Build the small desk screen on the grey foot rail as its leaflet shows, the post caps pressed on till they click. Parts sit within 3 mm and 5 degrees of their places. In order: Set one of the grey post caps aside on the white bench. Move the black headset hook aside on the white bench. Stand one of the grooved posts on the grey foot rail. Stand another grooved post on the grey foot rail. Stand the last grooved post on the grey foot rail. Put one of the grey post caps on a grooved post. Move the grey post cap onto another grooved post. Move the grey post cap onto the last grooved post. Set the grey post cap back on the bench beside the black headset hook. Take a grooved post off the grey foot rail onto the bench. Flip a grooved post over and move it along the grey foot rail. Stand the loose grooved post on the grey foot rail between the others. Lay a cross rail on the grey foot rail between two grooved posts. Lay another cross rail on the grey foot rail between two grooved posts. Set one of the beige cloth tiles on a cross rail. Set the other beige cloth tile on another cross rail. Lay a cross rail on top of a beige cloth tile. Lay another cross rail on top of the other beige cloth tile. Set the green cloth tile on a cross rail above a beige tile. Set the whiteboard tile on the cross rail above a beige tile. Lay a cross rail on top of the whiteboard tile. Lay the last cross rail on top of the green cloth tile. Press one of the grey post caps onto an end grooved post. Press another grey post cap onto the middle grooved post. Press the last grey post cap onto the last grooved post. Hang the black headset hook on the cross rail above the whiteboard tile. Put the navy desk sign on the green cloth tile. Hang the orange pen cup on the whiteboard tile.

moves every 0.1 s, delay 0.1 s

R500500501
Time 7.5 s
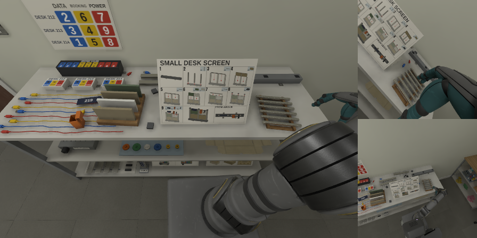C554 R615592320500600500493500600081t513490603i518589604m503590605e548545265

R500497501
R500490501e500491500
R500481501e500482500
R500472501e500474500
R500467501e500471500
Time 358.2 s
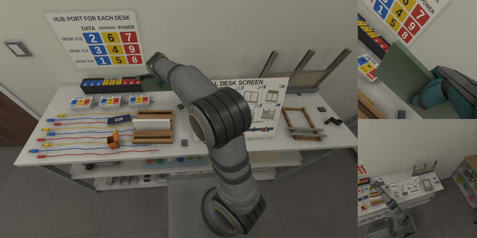C554 R484617386499600506499494600008t513529605i518549606m503550605e522553289

R543437517507499501500
R543438517509499502500
R543439517510499502500
R541449517511500503500
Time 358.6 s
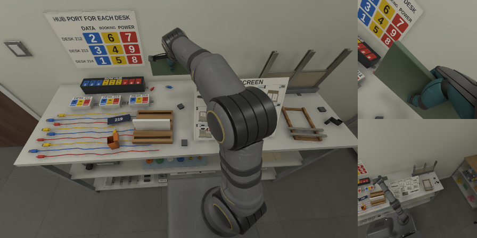C554 R498595393497599515498485599008t513529605i518549606m503550605e530550286

R537461516510500502500
R527476512508500502500
hold
hold
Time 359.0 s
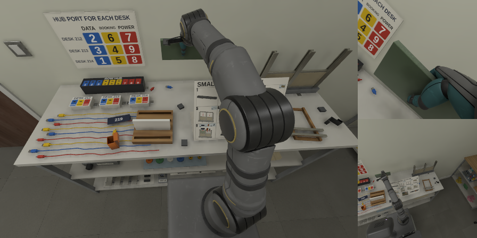C554 R508583397494597524498475597008t513529605i518549606m503550605e533549284

hold
hold
hold
B501496500
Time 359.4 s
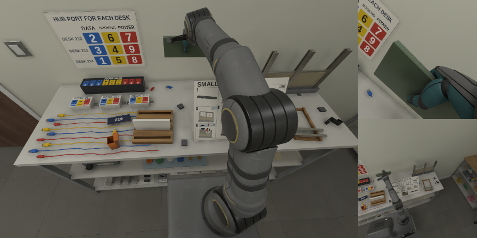C554 R509583398494596526498474597008t513529605i518549606m503550605e533549284

B501489500
B503480500
B504471500
B505463500
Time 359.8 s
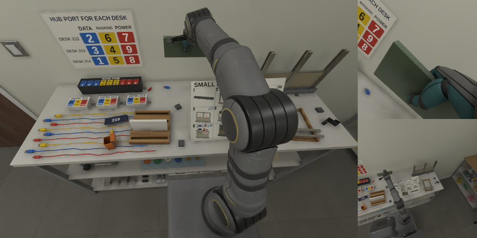C554 R510583398494596526498474597008t513529605i518549606m503550605e534549285

B506456500
B507450499
B507444499
B508439500
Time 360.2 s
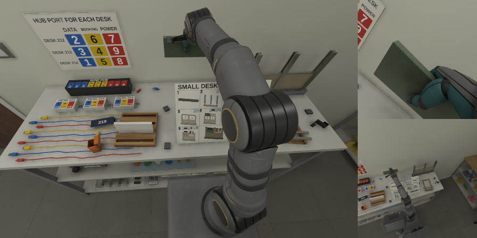C554 R510583398494596526498474597008t513529605i518549606m503550605e534549284

B509434500
B510430499
B510427499
B510426500
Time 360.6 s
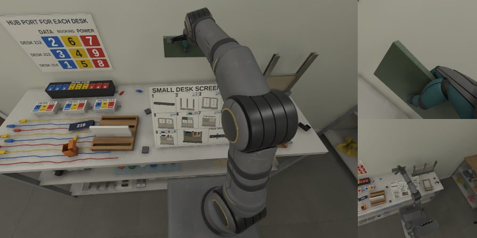C554 R509583398494596526498474597008t513529605i518549606m503550605e530549284

B510426500
B510427499
B509429499
B509431500
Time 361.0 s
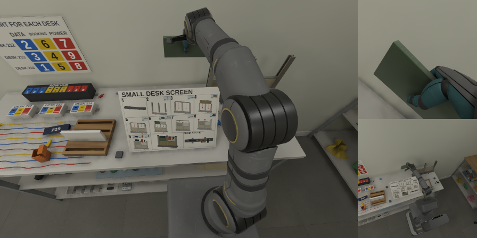C554 R509583398494596526498474597008t513529605i518549606m503550605e533549284

B509434500
B509439500
B508445499
B507451499
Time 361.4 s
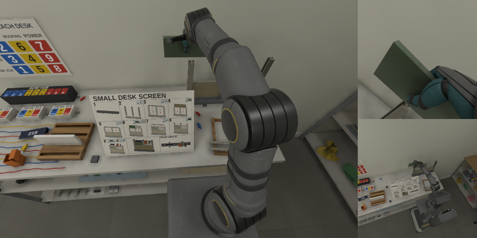C554 R509583398494596526498474597008t513529605i518549606m503550605e533549284

Rt502509497 B505457500
B504464500
B503473500
B503481500
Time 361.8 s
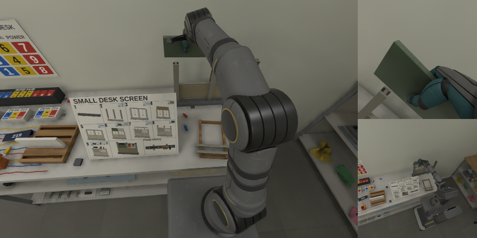C554 R509583398494596526498474597008t513529605i518549606m503550605e531549284

B502490500
hold
hold
hold
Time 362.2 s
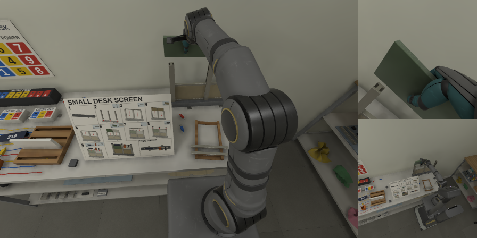C554 R509583398494596526498474597008t513529605i518549606m503550605e533549284

hold
hold
R510503505503499501500
R519507510506498502500
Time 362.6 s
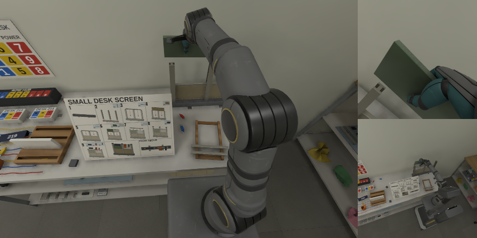C554 R510583398494596526498474596008t513529605i518549606m503550605e534549284

R527513513507499502500
R527516512507499502500
R520514509
hold
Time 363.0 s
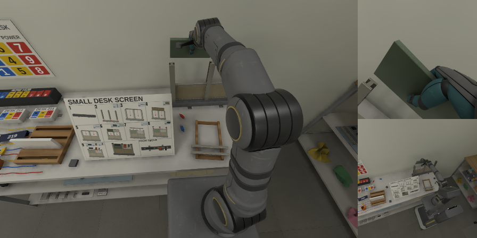C554 R517587402491594533497467594008t513529605i518549606m503550605e536548284

R506503502
hold
hold
hold
R501506500503500502500
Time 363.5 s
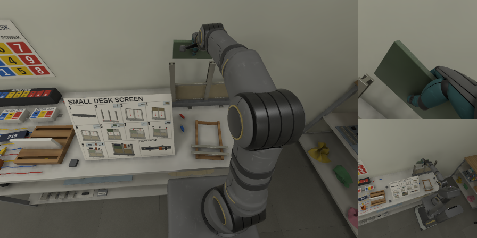C554 R518588402491594533497466594008t513529605i518549606m503550605e536549285

R501511499505500504500
R501514499506500504500
R502513499
R504510500
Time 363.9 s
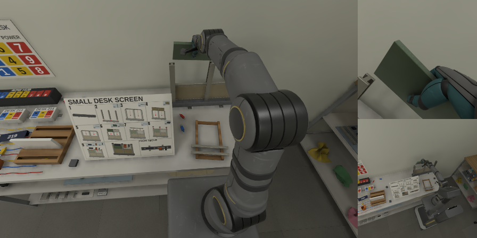C554 R518591402488592538499462592008t513529605i518549606m503550605e537548283

R505508500
R504507500500500497500
R501507500500500494500
R499506498500500493500
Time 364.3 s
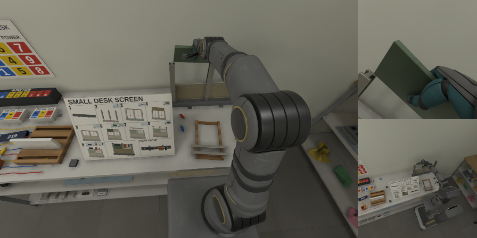C554 R519594402489591539498461592008t513529605i518549606m503550605e536548284

R498505496500500494500
R499502496498500496500
R499501497496500498500
R500499501491500499500
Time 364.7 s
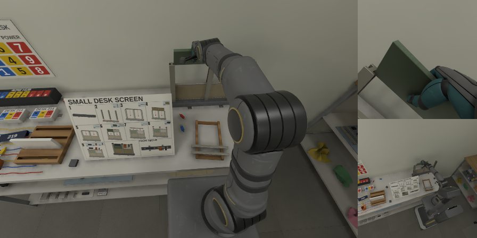C554 R519595401495592538496462592008t513529605i518549606m503550605e535548283

R500500504487500499500
R500499507484500499500
R500500508482500499500
R499500508482500499500
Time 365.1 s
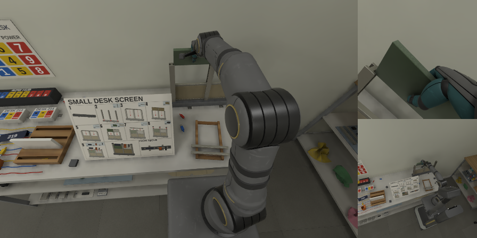C554 R519595402496596526496474596008t513529604i518549606m503550605e534550288

R499500508482500499500
R499499508482500499500
R500499508484500499500
R500501507487500500500
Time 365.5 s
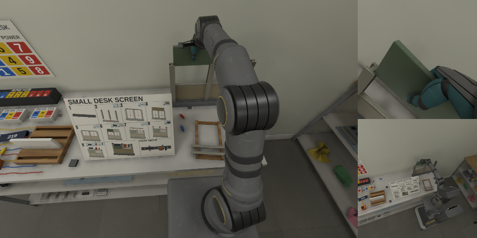C554 R518595404497600507495493600008t513529604i518549606m503550605e533555298

R500502506491500500500
R500502504
hold
hold
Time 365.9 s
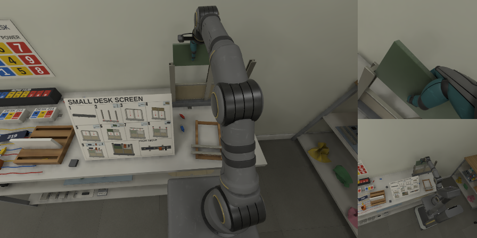C554 R518596405497600497495503600008t513529604i518549606m503550605e532559304

hold
R501500500
hold
R501501500
R501506500
R502513500501500500500
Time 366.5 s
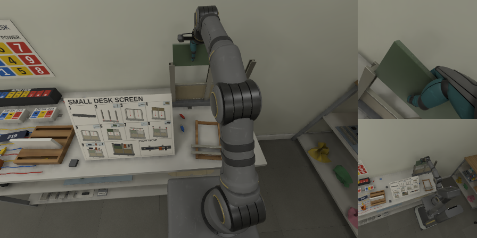C554 R518596405497600497495503600008t513529604i518549606m503550605e532559304

R501520500
R501525500
R501532500
R501538500
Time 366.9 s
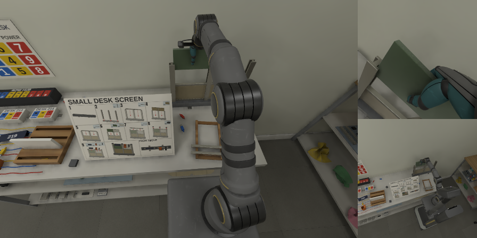C554 R518604405497600498495502600008t513529604i518549606m503550605e532559303

R501543500
R501544500
R501539500
R501533499
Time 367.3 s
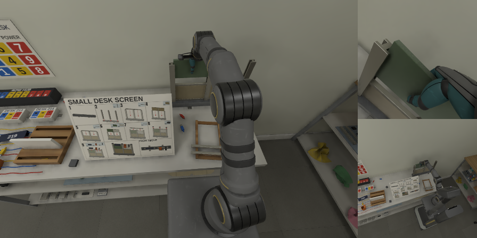C554 R518617406497600498495502600008t513529604i518549606m503550605e532559303

R501524499
R500517499
R501510500
hold
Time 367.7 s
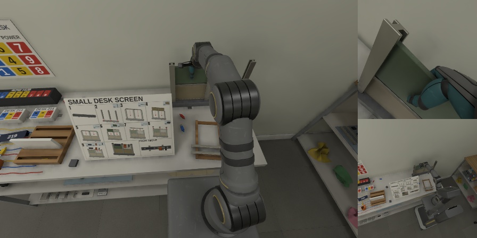C554 R518623405497600497495502600008t513529604i518549606m503550605e532560304

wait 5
R501500500
hold
hold
Rt500504499i499496499m500499500
Rt500499500i500499500m500499500
Ri500501500m500501500
Rt500499500i500502500m500502500
Rt500498500i500503500m500503500
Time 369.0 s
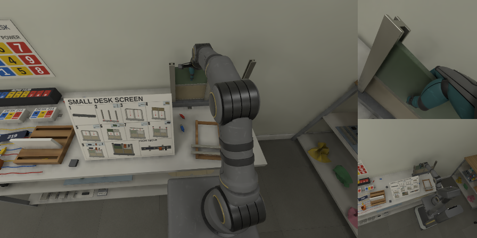C554 R518624405497600498495502600011t513527605i518550606m503551605e532560304

Rt500497500i500503500m500504500
R501500500t500494500i500508499m500506500
Rt500496500i500506499m500504500
hold
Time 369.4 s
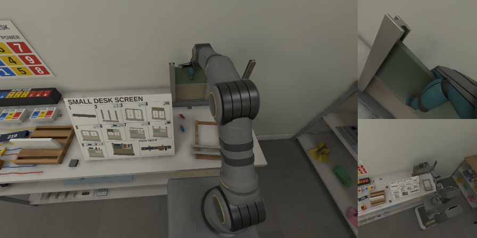C554 R518624405497600497495502600021t513522605i518556606m503556605e532560304

Ri500501500
R501493500
R500482500
R500471500
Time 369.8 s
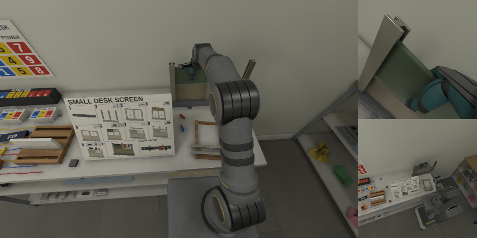C554 R518623405497600497495502600023t513522605i518557606m503557605e532560304

R500464500
R501460500
R501459500
R501459499i500499500
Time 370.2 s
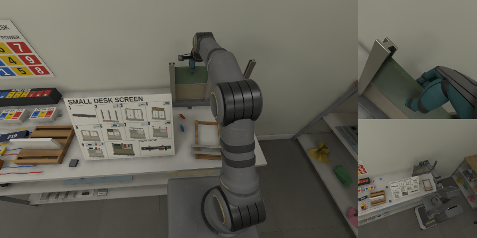C554 R518613405497600498495502600023t513522605i518557606m503557605e532559303

R499458497501500500500
R494456492502500499500
R486452486504500499500
R479456480504500499500
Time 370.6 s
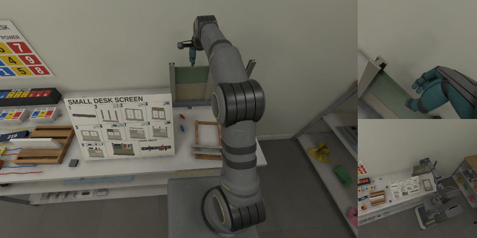C554 R517598404498600499495501600022t513522605i518556606m503557605e532557300

R474465477504501499500
R477479480
R484489487
hold
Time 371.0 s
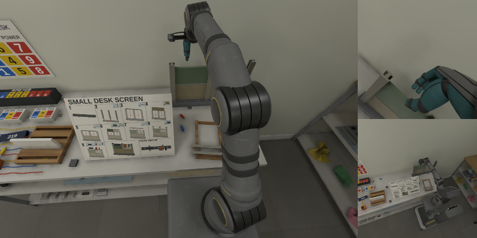C554 R510589398499600503496497600022t513522605i518556606m503557605e531553294

hold
hold
hold
hold
R501500500 B499504500
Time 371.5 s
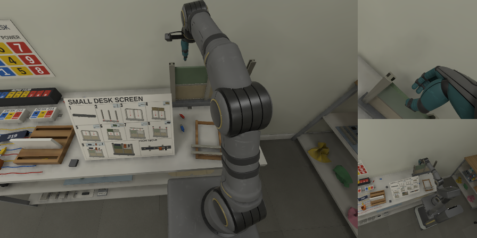C554 R509589397499600503496497600022t513522605i518556606m503557605e530553294

B497510500
B495518500
B493526500
B490533500
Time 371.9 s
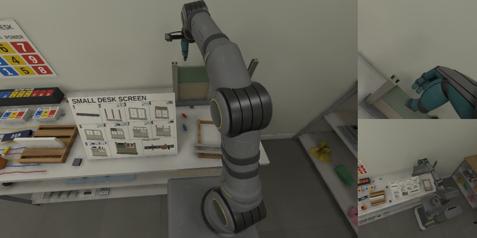C554 R509589397499600503496497600022t513522605i518556606m503557605e530553294

B488540500
B487546500
B485552501
B483557501
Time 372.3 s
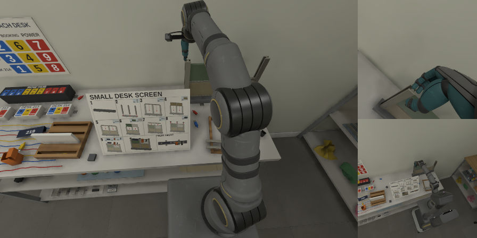C554 R509589397499600503496497600022t513522605i518556606m503557605e530553293

B482562500
B481565500
B480568500
B480571501
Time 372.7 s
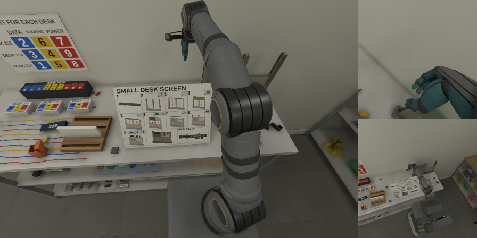C554 R509589397499600503496497600022t513522605i518556606m503557605e530553294

B480572501
B479573500
B479572500
B479571500
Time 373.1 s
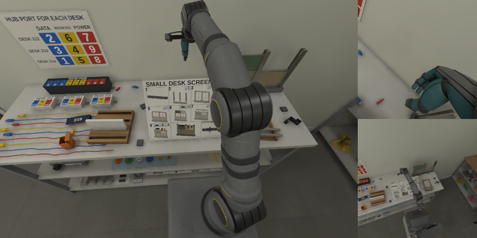C554 R509589397499600503496497600022t513522605i518556606m503557605e531553294

B480569501
B481566500
B483562500
B484558500
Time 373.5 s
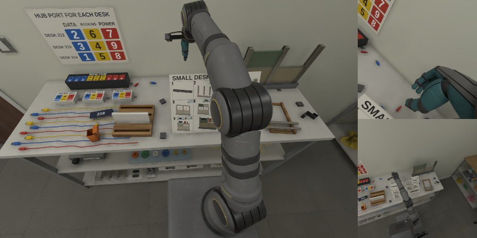C554 R509589397499600503496497600022t513522605i518556606m503557605e534553295

B485553501
B486547500
B488541500
B490534500
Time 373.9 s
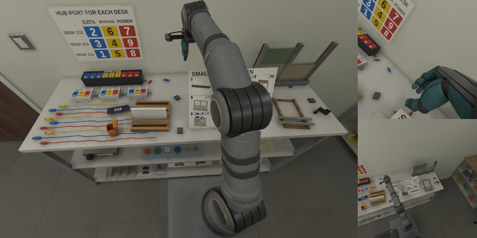C554 R509589397499600503496497600022t513522605i518556606m503557605e531553294

B492527500
B494519500
B497511500
hold
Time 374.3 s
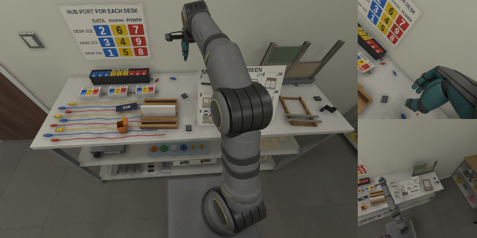C554 R509589397499600503496497600022t513522605i518556606m503557605e531553294

hold
hold
hold
hold
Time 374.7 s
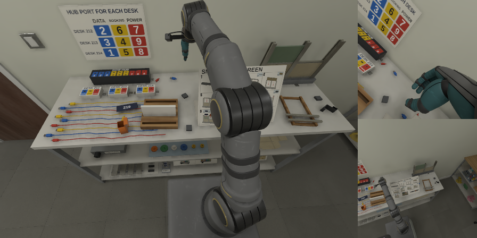C554 R509589397499600503496497600022t513522605i518556606m503557605e530553294

hold
R490504494
R479510487
R468521480
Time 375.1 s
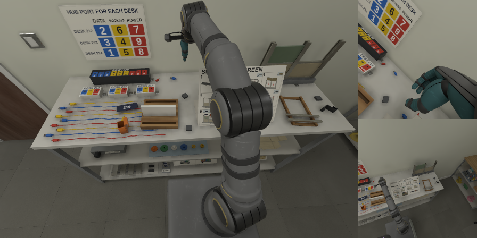C554 R507590395499600503496497600022t513522605i518556606m503557605e530553292

R463532476499500500500
R462543476
R463549477498501500500
R465554479
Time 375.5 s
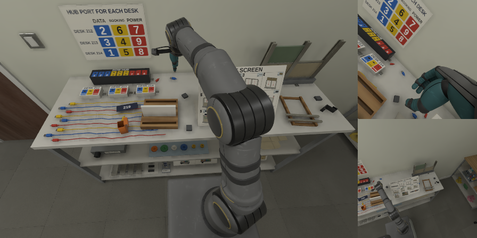C554 R495601388499600502497498600022t513522605i518556606m503557605e528551288

R467556481
R469558482499500500500
R471559483499500500500
R473560483
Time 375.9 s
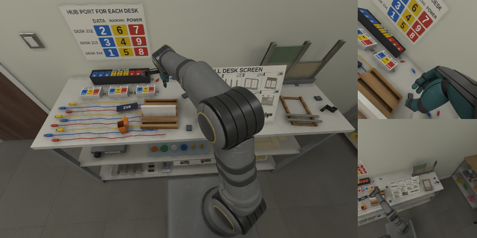C554 R485619383499600501497499600022t513522605i518556606m503557605e523552288

R475559484499500500500
R479552486
R483543488
R490528492
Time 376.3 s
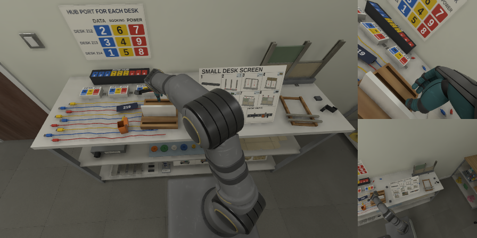C554 R478636378500600500497500600022t513522605i518556606m503557605e517556290

hold
hold
hold
hold
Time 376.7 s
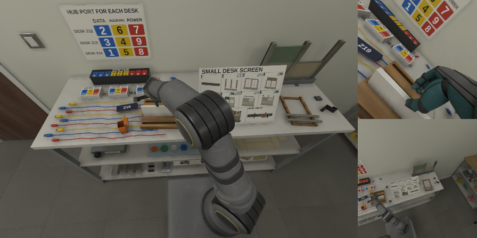C554 R476640377500600500497500600022t513522605i518556606m503557605e515557290

hold
R500511500500501499500
R500522500
R499532500
R500535500500501500500
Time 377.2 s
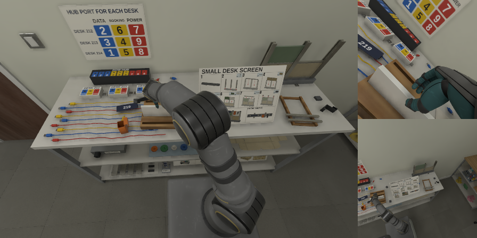C554 R476645377500600500498500600022t513522605i518556606m503557605e512558291

R501535500
R501535500
R501531500
R501526501
